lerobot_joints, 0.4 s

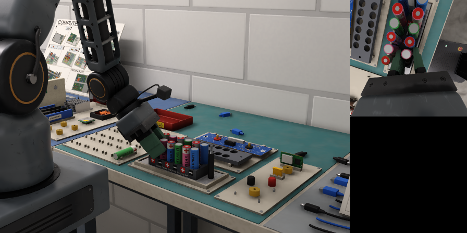R joints -15 34 130 -75 39 154, 421 -24 855, 21 -58 -79, -94 -34 0, 22. Torso joints 515. Base. Camera -319 -603 1213, 78 56 -29, 58 -81 -1
{"j1.pos": -14.7, "j2.pos": 34.3, "j3.pos": 129.8, "j4.pos": -75.2, "j5.pos": 39.4, "j6.pos": 154.3, "grip.pos": 24, "t1.pos": 514.8, "forward.pos": 0.0, "left.pos": 0.0, "turn_left.pos": 0.0}

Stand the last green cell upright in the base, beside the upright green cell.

{"j1.pos": -13.7, "j2.pos": 23.1, "j3.pos": 129.9, "j4.pos": -58.0, "j5.pos": 40.3, "j6.pos": 129.8, "grip.pos": 24, "t1.pos": 514.8, "forward.pos": 0.1, "left.pos": 0.0, "turn_left.pos": 0.0}
